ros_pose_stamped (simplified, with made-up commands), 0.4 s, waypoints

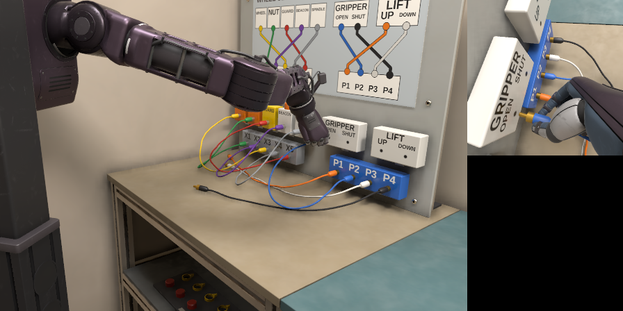R 440 -577 147, 80 -2 -60, -50 -58 -64, 3, tips 13 29 105, 14 50 105, 6 38 53, -8 37 47, -18 36 42. Base. Camera -652 -627 408, 93 25 -28, 26 -97 1
pose: {position: {x: 0.4395, y: -0.5768, z: 0.1471}, orientation: {x: -0.794, y: 0.414, z: -0.399, w: 0.197}}
gripper: {position: 0.0031}
thumb: {thumb_x: 0.0131, thumb_y: 0.0285, thumb_z: 0.1046}
index: {index_x: 0.0136, index_y: 0.0504, index_z: 0.1055}
middle: {middle_x: 0.0058, middle_y: 0.0380, middle_z: 0.0528}
ring: {ring_x: -0.0083, ring_y: 0.0366, ring_z: 0.0468}
little: {little_x: -0.0184, little_y: 0.0357, little_z: 0.0423}
base: {forward: 0.0000, left: 0.0000, turn_left: 0.000}

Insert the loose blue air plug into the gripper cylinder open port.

pose: {position: {x: 0.4483, y: -0.5835, z: 0.1478}, orientation: {x: -0.796, y: 0.413, z: -0.397, w: 0.197}}
gripper: {position: 0.0000}
thumb: {thumb_x: 0.0151, thumb_y: 0.0425, thumb_z: 0.1006}
index: {index_x: 0.0156, index_y: 0.0363, index_z: 0.1004}
middle: {middle_x: 0.0057, middle_y: 0.0375, middle_z: 0.0533}
ring: {ring_x: -0.0084, ring_y: 0.0368, ring_z: 0.0468}
little: {little_x: -0.0181, little_y: 0.0357, little_z: 0.0421}
